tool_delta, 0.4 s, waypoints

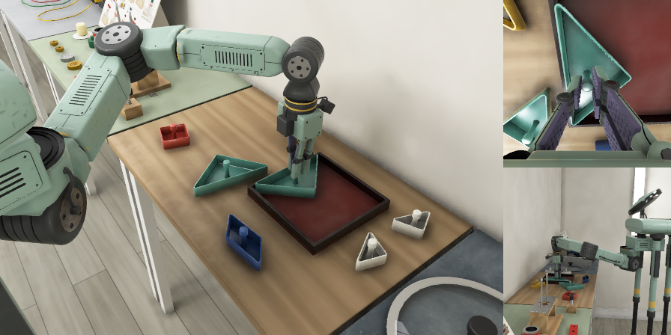R 94 577 736, 1 100 -1, 55 -1 -84, 14. Base. Camera 635, -1 62 78, 100 1 0

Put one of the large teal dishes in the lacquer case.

R500500500500500500510 B500500500
